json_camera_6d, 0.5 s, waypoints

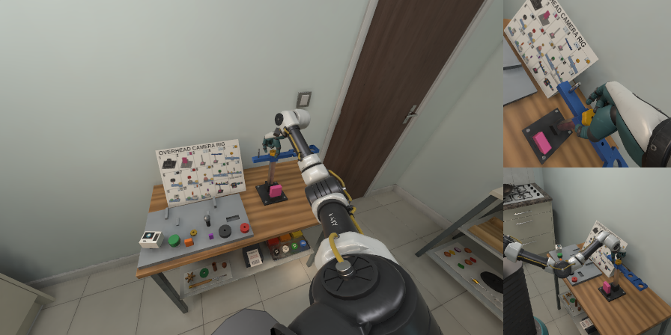R 94 -71 816, -1 79 62, -70 -45 56, 31, tips 17 15 124, 15 79 125, 6 44 74, -10 40 66, -21 39 59. Base. Head -41 36. Camera 710, 2 -79 -61
{"arm": {"position": [0.094, -0.071, 0.816], "rotation": [-0.717, 0.425, -0.553, -0.697, -0.446, 0.561], "gripper": 0.031, "thumb": [0.017, 0.015, 0.124], "index": [0.015, 0.079, 0.125], "middle": [0.006, 0.044, 0.074], "ring": [-0.010, 0.040, 0.066], "little": [-0.021, 0.039, 0.059]}, "base": [0.000, 0.000, 0.000], "head": [-0.717, 0.629]}

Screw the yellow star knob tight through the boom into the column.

{"arm": {"position": [0.110, -0.076, 0.827], "rotation": [-0.714, 0.425, -0.557, -0.700, -0.454, 0.551], "gripper": 0.032, "thumb": [0.014, 0.014, 0.124], "index": [0.016, 0.079, 0.125], "middle": [0.006, 0.043, 0.074], "ring": [-0.010, 0.040, 0.066], "little": [-0.021, 0.039, 0.059]}, "base": [0.000, 0.000, 0.000], "head": [-0.715, 0.629]}
